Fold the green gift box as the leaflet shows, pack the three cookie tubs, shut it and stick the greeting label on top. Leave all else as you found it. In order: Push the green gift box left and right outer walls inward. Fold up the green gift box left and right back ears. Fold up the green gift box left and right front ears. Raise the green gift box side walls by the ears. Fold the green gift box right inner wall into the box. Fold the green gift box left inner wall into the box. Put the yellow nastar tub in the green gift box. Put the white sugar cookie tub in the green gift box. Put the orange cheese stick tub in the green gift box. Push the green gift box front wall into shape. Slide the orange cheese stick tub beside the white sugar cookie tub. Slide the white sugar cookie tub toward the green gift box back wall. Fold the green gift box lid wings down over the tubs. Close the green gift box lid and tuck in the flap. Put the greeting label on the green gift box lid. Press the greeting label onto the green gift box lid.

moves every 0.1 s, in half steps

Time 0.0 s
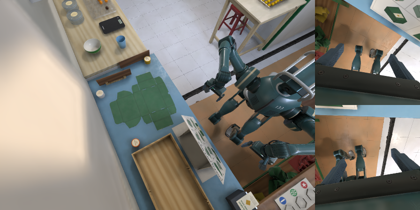C568 R591731363499600500432499573110e612689433 L636727266499600500432499573110e709687272

hold
R500498500 L500498500
R500490500e500490500 L500490500e500490500
R500480500e500480500 L500480500e500478500
R500470500e500468500 L500470500e500468500
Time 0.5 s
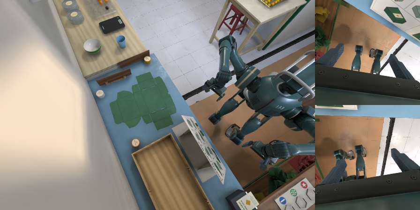C568 R591729362499600500432499573110e612687433 L636724266499600500432499573110e709685273

R500462500e500462500 L500462500e500462500
R500452500e501456498 L500452500e499458502
R500448500e501454498 L500448500e498456503
R500450500e501456498 L500450500e499456502
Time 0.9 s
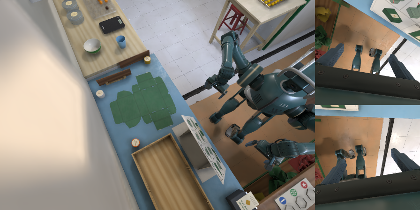C568 R591719363499600500432499573110e612679433 L636715266499600500432499573110e709676273

R500456500e500456500 L500456500e500456500
R500456500e500456500 L500454500e500456500
R500458500e500456500 L500458500e500456500
R500456500e500456500 L499458502e500456500
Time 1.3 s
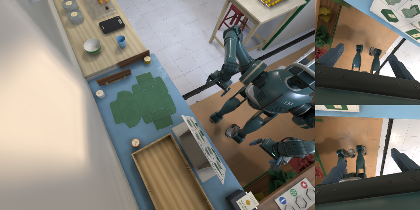C568 R591710363499600500432499573110e612669433 L636705266499600500432499573110e709667273

R500456500e500456500 L500456500e500456500
R500454500e500456500 L500454500e500456500
R500456500e500456500 L500456500e500456500
R500456500e500456500 L500456500e500456500
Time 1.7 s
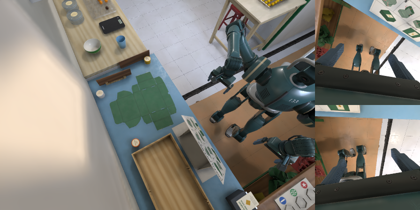C568 R591700363499600500432499573110e612660433 L636696266499600500432499573110e709658273

R500460500e500456500 L500460500e501458498
R500458500e500456500 L500458500e500456500
R500456500e500456500 L500456500e500456500
R500456500e500456500 L500454500e500456500
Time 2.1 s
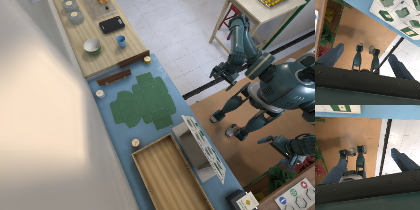C568 R591691363499600500432499573110e612651433 L636687266499600500432499573110e709649273

R500458500e500456500 L500458500e500456500
R500456500e500456500 L500458500e500456500
R500454500e500456500 L500456500e500456500
R500456500e500456500 L500456500e500456500
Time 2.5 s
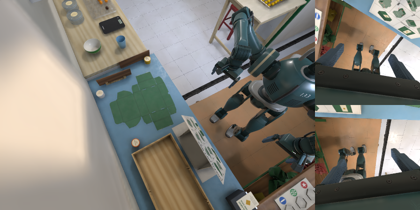C568 R591682363499600500432499573110e612642433 L636678266499600500432499573110e709640273

R500458500e500456500 L500456500e500456500
R500458500e500456500 L500458500e500456500
R500460500e499458502 L500460500e501458498
R500468500e496460502 L500468500e502458497
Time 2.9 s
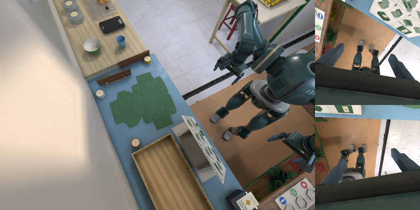C568 R591673363499600500432499573110e612633433 L636669266499600500432499573110e709631273

R500478500e496470502 L500478500e502468497
R500488500e499484502 L500488500e501484498
hold
hold
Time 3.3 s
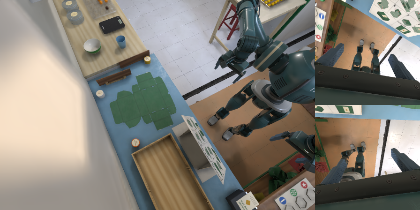C568 R591671363499600500432499573110e612629433 L636666266499600500432499573110e709626272

hold
hold
E499509
E497532
E495563
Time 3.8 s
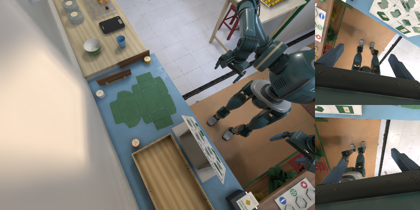C568 R591670363499600500432499573110e612629433 L636666266499600500432499573110e709626272

E493586
E493589
E494569
hold
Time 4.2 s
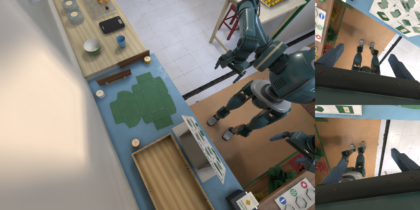C568 R591670363499600500432499573110e612629433 L636666266499600500432499573110e709626272

hold
hold
hold
hold
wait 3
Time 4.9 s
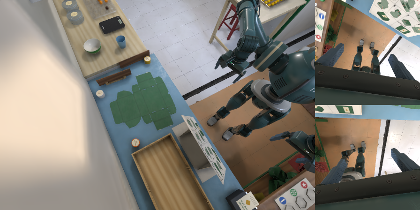C568 R591670363499600500432499573110e612629433 L636666266499600500432499573110e709626272

B501498500
B501495500
B502492499
B502490499
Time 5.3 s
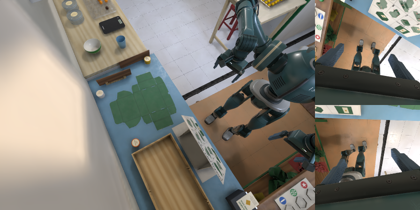C568 R589670364499600500432499573110e611629434 L634666268499600500432499573110e708626273

B503488499
B504486499
B504483499
B505481499
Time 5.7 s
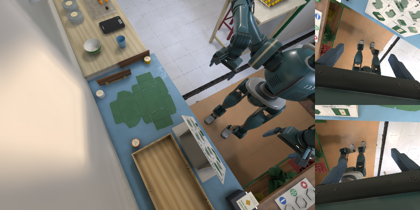C568 R583670368499600500432499573110e606629438 L628666271499600500432499573110e702626277

B505479498
B506477498
B506475498
B507473498
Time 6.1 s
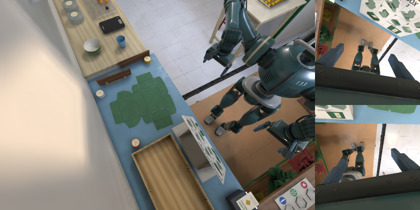C568 R575670374499600500432499574110e598629444 L619666277499600500432499574110e694626282

B507471498
B507469498
B508468497
B508466497
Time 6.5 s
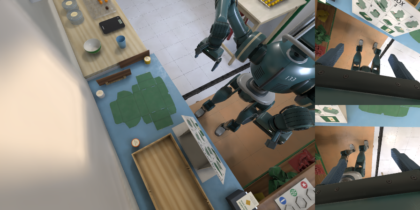C568 R564670382499600500433499574110e588629452 L607666286499600500433499574110e682626289

B509465497
B509463498
B510462497
B509461497
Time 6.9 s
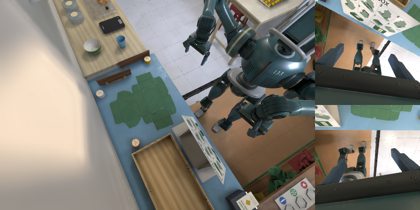C568 R551670392499600500434499575110e575629461 L593666295499600500434499575110e669626298

B510460497
B510460497
B510459497
B510458497
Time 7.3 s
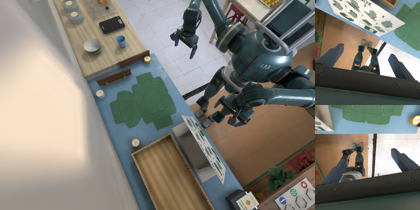C568 R536670403499600500434499575110e562629472 L578666306499600500434499575110e653626308

B510458497
B510458496
B510458496
B511458497
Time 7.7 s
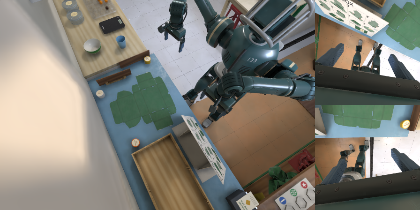C568 R521670415499600500435499576110e548629483 L562666317499600500435499576110e638626319

B511458497
B511458497
B510458497
B510459497
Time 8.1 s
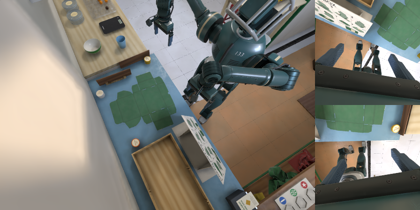C568 R507670426499600500436499576110e534629494 L546666328499600500436499577110e622626329

B509460497
B509461497
B509462497
B510464497
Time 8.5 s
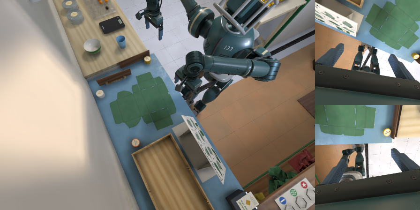C568 R493670438499600500436499577110e521629505 L532666339499600500436499577110e608626339

B509465497
B508466497
B508467498
B508469498
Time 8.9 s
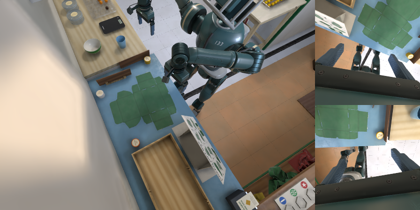C568 R482670447499600500437499578110e509629515 L520666348499600500437499578110e595626348

B507471498
B507473498
B506475498
B506476498
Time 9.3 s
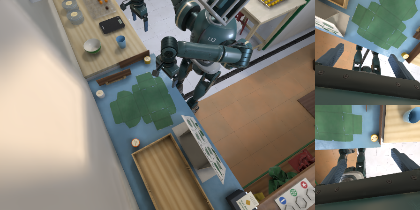C568 R473670455499600500437499578110e500629523 L510666355499600500437499578110e585626355

B505478498
B505481498
B504484499
B504486499
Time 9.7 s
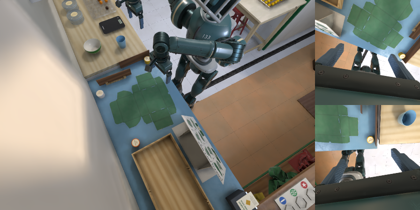C568 R466670460499600500438499578110e494629528 L504666361499600500438499578110e578626360

B503487499
B502490499
B502492500
B501495500
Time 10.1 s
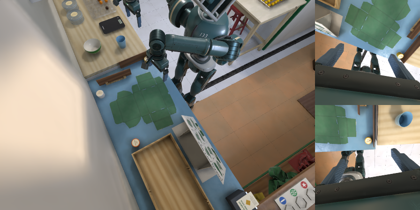C568 R463670463499600500438499578110e490629531 L500666363499600500438499578110e574626363

hold
hold
hold
hold
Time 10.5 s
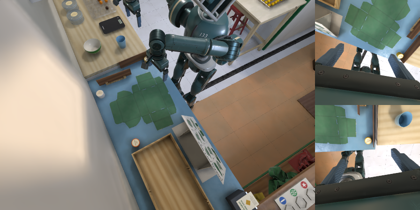C568 R463670463499600500438499578110e490629532 L500666363499600500438499578110e574626364

hold
hold
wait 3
L495502504504498502500
L489508512507496504500
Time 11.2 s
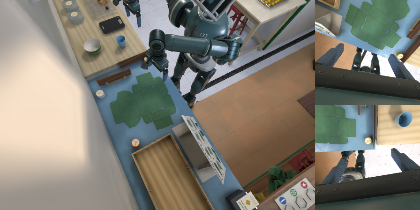C568 R463670463499600500438499578110e490629532 L500666364499600501438498578110e574626363

L482512520511494508500
L475514530517490511500
L468516538525486513500e499510488
L463516548531482514500e499512488
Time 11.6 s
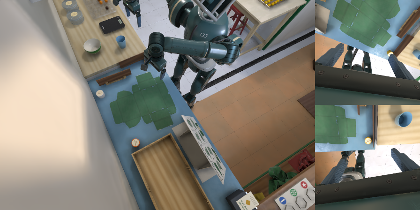C568 R463670463499600500438499578110e490629532 L495669370491599513433485573110e573628361

L457514554536476517500e501514485
L453510561543472517500e501520480
L451502567551468516500e501522478
L447492569558462515500e500524475
